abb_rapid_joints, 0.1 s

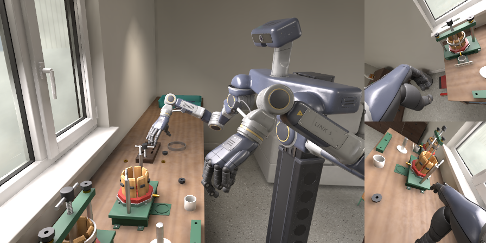R joints 81 55 -58 83 83 -93 -59, 433 -412 202, 0 2 -100, 64 77 2, 96, tips 15 -34 109, 21 128 109, 4 128 110, -12 129 107, -30 123 86. L joints 92 91 -56 114 85 -89 31, 396 379 404, 0 0 -100, -98 -17 0, 16, tips 15 -31 125, 24 -63 125, 6 -63 125, -10 -41 66, -21 -39 60. Torso joints 609. Base. Camera 590 855 735, -20 -93 -31, -98 21 1
T_ROB_R: MoveAbsJ [81.0,54.7,-58.1,82.9,82.7,-93.4,-58.8], vmax, fine, tool0;
T_ROB_R: g_MoveTo 96.0;
T_ROB_R: Set_thumb [15.1,-33.9,108.8];
T_ROB_R: Set_index [21.0,127.8,109.4];
T_ROB_R: Set_middle [4.0,127.8,110.4];
T_ROB_R: Set_ring [-12.2,128.8,106.6];
T_ROB_R: Set_little [-30.1,123.3,85.6];
T_ROB_L: MoveAbsJ [91.7,91.2,-55.7,113.6,85.2,-89.3,31.1], vmax, fine, tool0;
T_ROB_L: g_MoveTo 16.3;
T_ROB_L: Set_thumb [15.2,-31.3,124.8];
T_ROB_L: Set_index [23.9,-62.5,125.3];
T_ROB_L: Set_middle [6.1,-62.6,125.2];
T_ROB_L: Set_ring [-9.8,-40.6,65.7];
T_ROB_L: Set_little [-21.1,-39.0,59.5];
Set_torso [608.8];
Set_base [0.0,0.0,0.0];

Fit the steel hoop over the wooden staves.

T_ROB_R: MoveAbsJ [86.5,52.8,-57.9,80.6,79.6,-91.4,-59.5], vmax, fine, tool0;
T_ROB_R: Set_thumb [15.2,-34.4,108.4];
T_ROB_R: Set_index [20.9,127.8,109.4];
T_ROB_R: Set_middle [4.0,127.7,110.5];
T_ROB_R: Set_ring [-12.3,128.7,106.7];
T_ROB_R: Set_little [-29.8,123.6,85.3];
T_ROB_L: MoveAbsJ [91.6,91.2,-55.7,113.6,85.2,-89.3,31.1], vmax, fine, tool0;
T_ROB_L: g_MoveTo 16.6;
T_ROB_L: Set_thumb [15.4,-32.0,124.8];
T_ROB_L: Set_index [23.9,-62.6,125.3];
T_ROB_L: Set_middle [6.0,-63.3,125.2];
T_ROB_L: Set_ring [-9.8,-40.7,65.9];
T_ROB_L: Set_little [-20.8,-38.9,59.5];
